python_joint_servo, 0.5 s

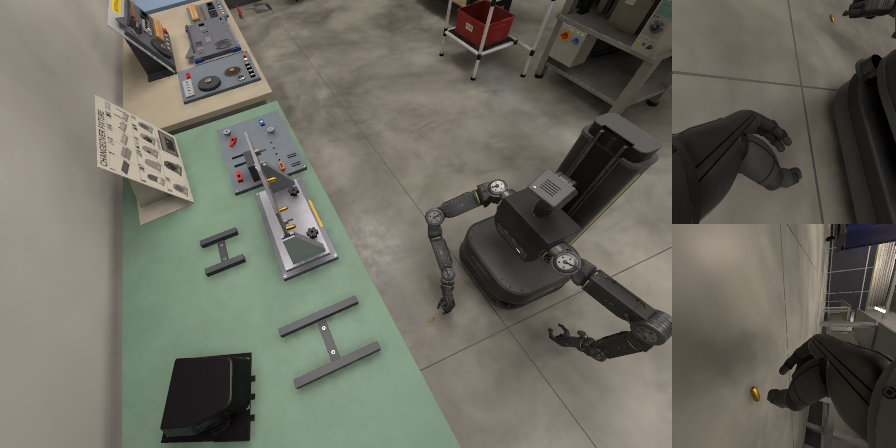R joints 67 18 -117 90 -7 -21 28, 468 76 61, 65 15 -74, -22 98 0, 14, tips 12 21 105, 12 57 106, 5 36 62, -8 33 55, -18 33 50. L joints 51 105 -139 104 -1 35 118, 41 370 88, -38 -81 -45, -76 -1 66, 30, tips 12 -18 104, 20 -61 106, 5 -61 106, -8 -34 55, -18 -33 50. Torso joints 38. Base. Camera 1023 456 1701, -13 -56 -82, -92 36 -11
right.servo_j([1.162, 0.314, -2.048, 1.577, -0.130, -0.362, 0.497])
right.gripper.move(0.014)
right.move_thumb(0.012, 0.021, 0.105)
right.move_index(0.012, 0.057, 0.106)
right.move_middle(0.005, 0.036, 0.062)
right.move_ring(-0.008, 0.033, 0.055)
right.move_little(-0.018, 0.033, 0.050)
left.servo_j([0.890, 1.824, -2.418, 1.823, -0.024, 0.616, 2.054])
left.gripper.move(0.030)
left.move_thumb(0.012, -0.018, 0.104)
left.move_index(0.020, -0.061, 0.106)
left.move_middle(0.005, -0.061, 0.106)
left.move_ring(-0.008, -0.034, 0.055)
left.move_little(-0.018, -0.033, 0.050)
torso.move(0.038)
base.move(0.000, 0.000, 0.000)

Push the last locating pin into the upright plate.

right.servo_j([1.092, 0.258, -2.002, 1.410, -0.158, -0.310, 0.506])
right.move_index(0.012, 0.058, 0.106)
right.move_ring(-0.008, 0.034, 0.056)
left.servo_j([0.891, 1.823, -2.419, 1.823, -0.023, 0.616, 2.053])
left.move_thumb(0.012, -0.017, 0.104)
left.move_little(-0.017, -0.033, 0.050)
